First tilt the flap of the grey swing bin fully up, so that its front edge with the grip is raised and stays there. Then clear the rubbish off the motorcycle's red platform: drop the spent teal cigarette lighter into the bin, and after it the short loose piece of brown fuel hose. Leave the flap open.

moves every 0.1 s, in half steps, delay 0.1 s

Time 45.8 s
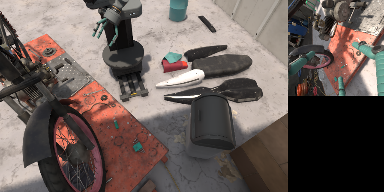C555 R422667474446562443453533582128e442567526

hold
R500506500
R500520500e502520499
R500534500e498536501
R500540500e497542502
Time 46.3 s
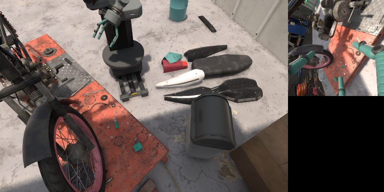C555 R422672474446562444453533582128e442571526

R500534500e497536502
R500522500e497524502
Re498510501
hold
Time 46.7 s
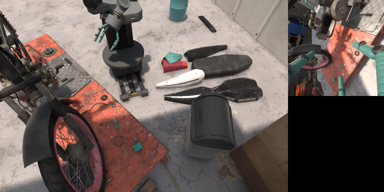C555 R422676474446562443453533582128e441576526

hold
hold
B501500500
B508500500
B521500500
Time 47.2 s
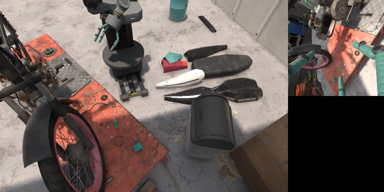C555 R423676474446562443453533582128e442576525

B535500500
B547500500
B555500499
B561499499
